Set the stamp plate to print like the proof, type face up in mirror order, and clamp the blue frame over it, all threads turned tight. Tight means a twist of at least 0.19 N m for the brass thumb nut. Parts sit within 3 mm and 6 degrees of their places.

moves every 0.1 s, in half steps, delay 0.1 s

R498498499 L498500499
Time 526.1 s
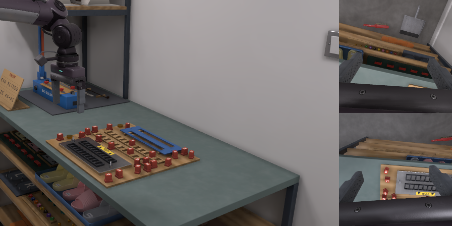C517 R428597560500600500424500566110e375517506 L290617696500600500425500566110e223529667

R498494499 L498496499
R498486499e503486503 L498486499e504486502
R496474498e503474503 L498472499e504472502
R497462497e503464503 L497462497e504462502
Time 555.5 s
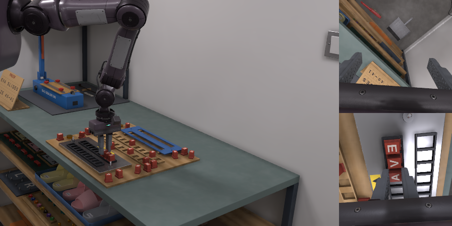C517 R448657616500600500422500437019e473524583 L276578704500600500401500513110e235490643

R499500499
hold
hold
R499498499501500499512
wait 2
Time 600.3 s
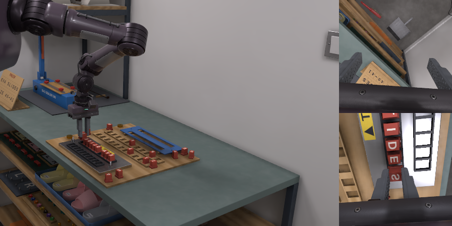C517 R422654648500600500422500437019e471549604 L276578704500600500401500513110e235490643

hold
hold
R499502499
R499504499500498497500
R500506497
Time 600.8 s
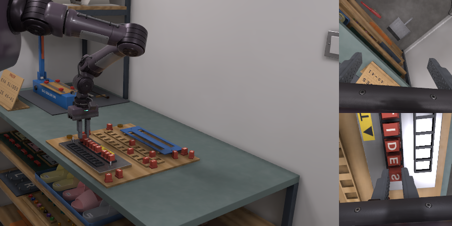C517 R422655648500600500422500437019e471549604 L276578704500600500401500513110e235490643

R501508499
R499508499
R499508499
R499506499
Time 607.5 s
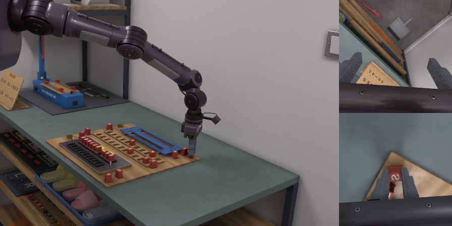C517 R530660633501600499472500404019e471551605 L276578704500600500401500513110e235490643

R482436489501504501500
R464444484501510501500
R439460474500514500500
R414478466500518500500
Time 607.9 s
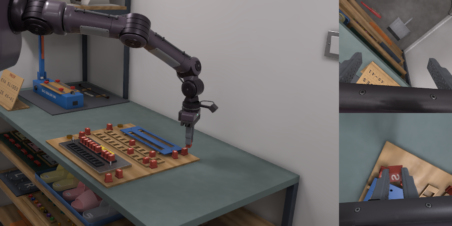C517 R525648630501600500467500406019e474540593 L276578704500600500401500513110e235490643

R393490461500522500500
R380498454501522501500e486446435
R373500450501522501500e481456436
R373498450500522503500
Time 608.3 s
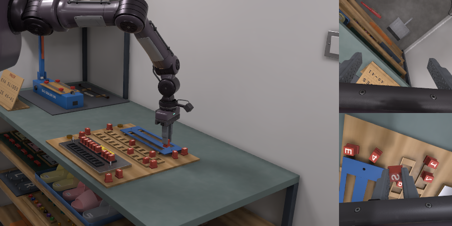C517 R505646623502600500454501411019e472525577 L276578704500600500401500513110e235490643

R373498450500522503500
R373500450500522503500
R374500451500522500500
R377498451500522500500
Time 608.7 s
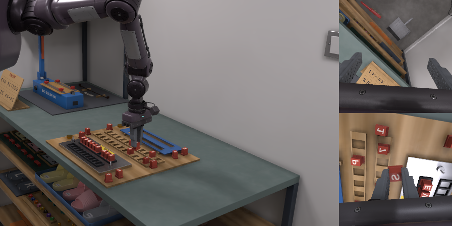C517 R474646610501600500437500422019e467517567 L276578704500600500401500513110e235490643

R382498454501522501500e487486479
R394500458501522501500e491494484
R421506468500518500500
R450514477499512501500
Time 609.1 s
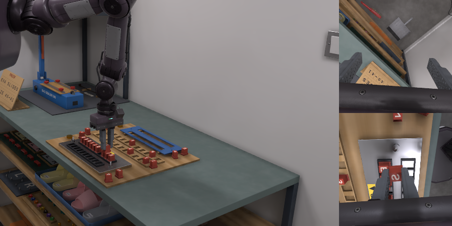C517 R452646602501600500426501433019e464513562 L276578704500600500401500513110e235490643

R475522487500506503500
R493530495
R499530499
R499524499
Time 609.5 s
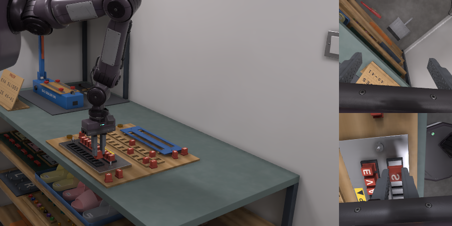C517 R445652599500600500422500437019e466516565 L276578704500600500401500513110e236490643

R500514497
hold
hold
hold
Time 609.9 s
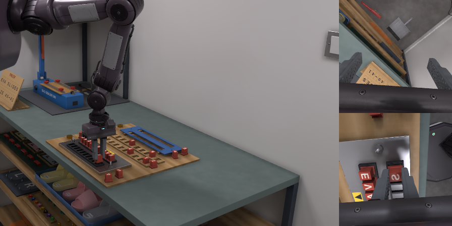C517 R445654599500600500422500437019e468519568 L276578704500600500401500513110e235490643

R499502499499500499500
R500506500
R500508500
R499508499
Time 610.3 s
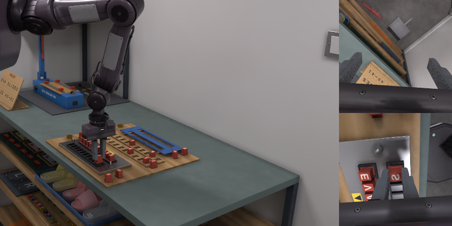C517 R445655599501600499422500437019e468520569 L276578704500600500401500513110e235490643

R497508497
R499508499
R499506499
hold
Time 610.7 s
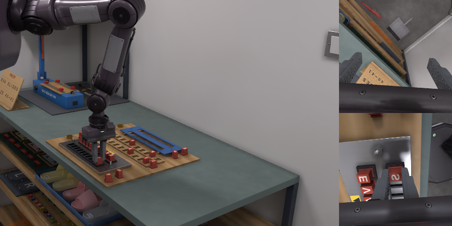C517 R445657599501600499422500437019e469521570 L276578704500600500401500513110e235490643

hold
hold
R499498499500500500512
hold
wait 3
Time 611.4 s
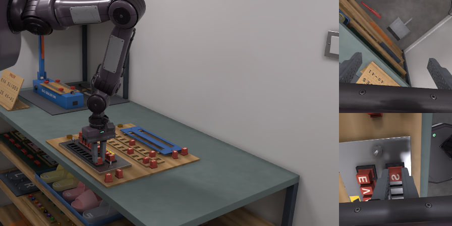C517 R445657599501600499422500437022e469522571 L276578704500600500401500513110e235490643

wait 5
R500500497
hold
hold
hold
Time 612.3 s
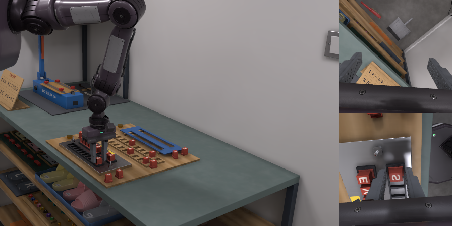C517 R445658599501600499422500437031e469522571 L276578704500600500401500513110e235490643

R499476499
R497456500500498500500
R494460511500488500500
R488476529500478500500
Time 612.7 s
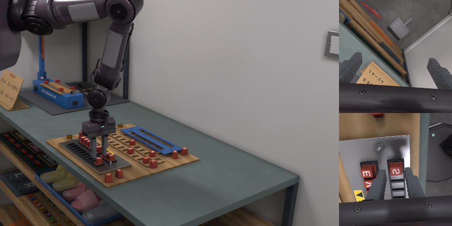C517 R445652600501600499424500436031e467518567 L276578704500600500401500513110e235490643

R481490560500462500500
R473498588500448500500
R468500606500442500500
R465500614500440500500
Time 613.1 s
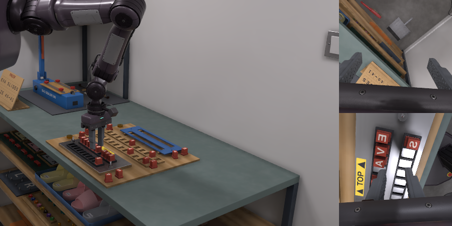C517 R440650615501600499448500414031e470523572 L276578704500600500401500513110e236490643

R463500615500442500500
R462498614500442500500
R463498615501440499500
R463498615501442499500e486552608
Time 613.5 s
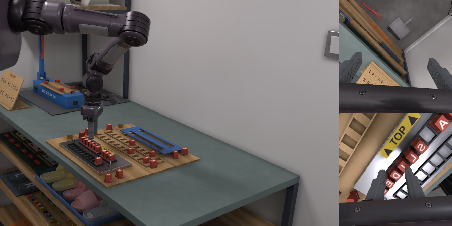C517 R433650638500600499486499401031e474538592 L276578704500600500401500513110e235490643

R462498617500442500500e478544611
R463498615500442500500e469534607
R465500606500442500500e466524597
R470500593501444499500
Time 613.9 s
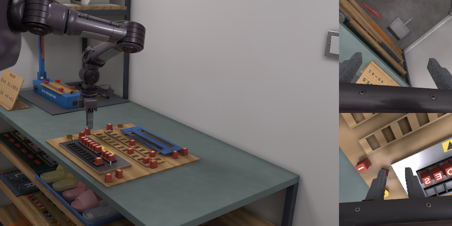C517 R424650668501600500537500407031e469548615 L276578704500600500401500513110e235490643

R478504565501456499500
R486510539501472501500
R495518515501486501500
R499522501
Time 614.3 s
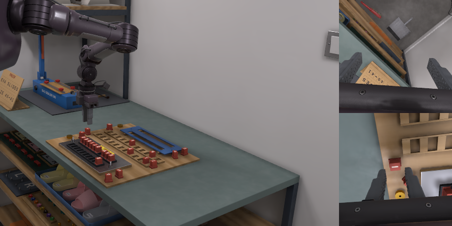C517 R420652681500600500562500422031e463551628 L275578704500600500401500513110e235490642

R502514496
hold
hold
hold
R500512500
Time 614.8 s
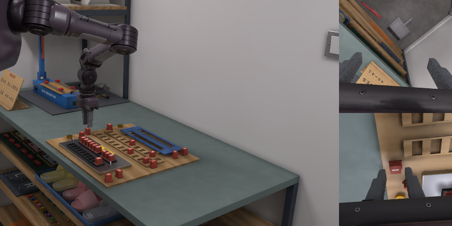C517 R420654681500600500563500422031e462552629 L276578704500600500401500513110e235490642

R500526500
R500528497
R500522497
R500512497
